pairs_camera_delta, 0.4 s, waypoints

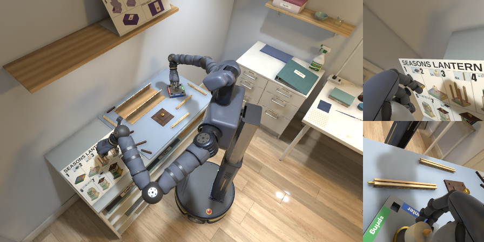R -45 -290 1896, -4 61 79, 18 78 -60, 30, tips 15 23 124, 24 68 126, 6 68 125, -10 43 56, -22 42 51. L -393 167 1232, -4 61 80, 99 -7 10, 54, tips 15 1 124, 15 -94 125, 6 -43 75, -10 -40 66, -21 -39 60. Base. Camera 1415, 4 -61 -79

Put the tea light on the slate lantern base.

R: position x=+2 y=+0 z=+6 rotation rx=+0.6 ry=-1.0 rz=-1.9 grip=-15 thumb thumb_x=+2 thumb_y=+22 thumb_z=-6 index index_x=-2 index_y=-12 index_z=-3 middle middle_x=+0 middle_y=-10 middle_z=-3 ring ring_x=+0 ring_y=+0 ring_z=+0 little little_x=+0 little_y=+0 little_z=+0 | L: position x=+0 y=+0 z=+0 grip=-1 thumb thumb_x=+0 thumb_y=+0 thumb_z=+0 index index_x=+0 index_y=+0 index_z=+0 middle middle_x=+0 middle_y=+0 middle_z=-1 ring ring_x=+0 ring_y=+0 ring_z=+0 little little_x=+0 little_y=+0 little_z=+0 | base forward=+0 left=+0 turn_left=+0.0
